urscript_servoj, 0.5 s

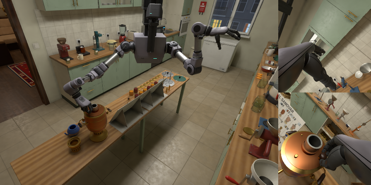R joints 30 48 68 77 -95 -73, 501 -535 332, 1 -1 -100, 46 89 0, 20, tips 15 32 123, 22 69 125, 5 65 125, -11 40 65, -27 38 58. L joints 72 17 118 137 110 164, 512 433 868, 27 67 -69, -50 -51 -70, 96, tips 15 12 123, 26 -105 124, 5 -106 125, -16 -106 122, -40 -102 103. Torso joints 609. Base. Camera 1431 -247 1117, -83 10 -55, 10 99 4
servoj([0.5287, 0.8313, 1.1918, 1.3505, -1.6563, -1.2684]) # right
rq_move(203) # right
set_thumb([0.015, 0.032, 0.123]) # right
set_index([0.022, 0.069, 0.125]) # right
set_middle([0.005, 0.065, 0.125]) # right
set_ring([-0.011, 0.040, 0.065]) # right
set_little([-0.027, 0.038, 0.058]) # right
servoj([1.2637, 0.3003, 2.0645, 2.3849, 1.9125, 2.8706]) # left
rq_move(0) # left
set_thumb([0.015, 0.012, 0.123]) # left
set_index([0.026, -0.105, 0.124]) # left
set_middle([0.005, -0.106, 0.125]) # left
set_ring([-0.016, -0.106, 0.122]) # left
set_little([-0.040, -0.102, 0.103]) # left
set_torso([0.609])
set_base([0.000, 0.000, 0.0000])

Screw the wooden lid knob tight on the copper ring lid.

servoj([0.0712, 0.9786, 1.6928, 1.0345, -1.0637, -0.0808]) # right
rq_move(246) # right
set_thumb([0.017, 0.044, 0.120]) # right
set_index([0.022, 0.063, 0.124]) # right
set_middle([0.005, 0.060, 0.123]) # right
set_ring([-0.011, 0.040, 0.059]) # right
set_little([-0.027, 0.038, 0.054]) # right
servoj([1.2649, 0.3008, 2.0628, 2.3856, 1.9122, 2.8709]) # left
set_base([0.000, 0.000, -0.0003])
